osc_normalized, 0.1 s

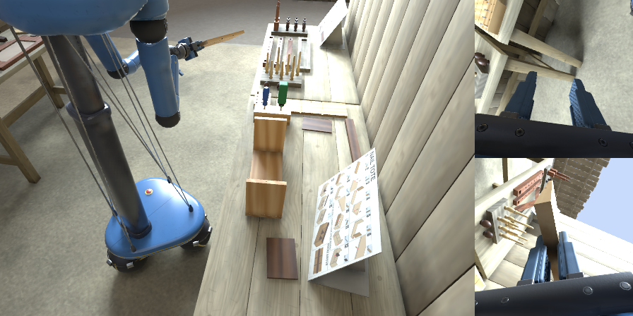R 521 24 335, 97 15 -20, 9 54 84, 16. L 508 219 96, 18 -76 -63, -55 45 -70, 46. Base. Camera -513 -1069 993, 55 46 -69, 63 -77 -1

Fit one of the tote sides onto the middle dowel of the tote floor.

[-0.039, 0.030, -0.147, 0.170, 0.107, 0.033, 1.00, 0.040, -0.020, 0.005, -0.066, 0.009, 0.023, 0.02, 0.000, 0.000, 0.000]
